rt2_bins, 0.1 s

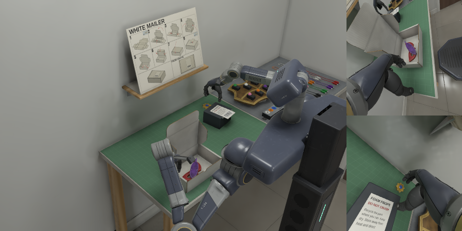R 638 -298 877, 1 -3 -100, 100 7 1, 71, tips 15 3 124, 24 90 125, 6 90 125, -10 41 66, -21 39 59. L 330 287 890, -5 8 -100, -50 86 9, 74, tips 15 -2 124, 24 -91 125, 7 -91 125, -10 -41 66, -22 -39 60. Base. Camera -440 1017 1952, 59 -56 -58, -68 -73 1

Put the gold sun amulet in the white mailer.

0 135 121 128 131 130 126 66 128 128 128 128 128 128 128 128 128 128 128 128 128 128 128 128 128 128 128 128 128 60 128 128 128 128 128 128 128 128 128 128 128 128 128 128 128 128 128 128
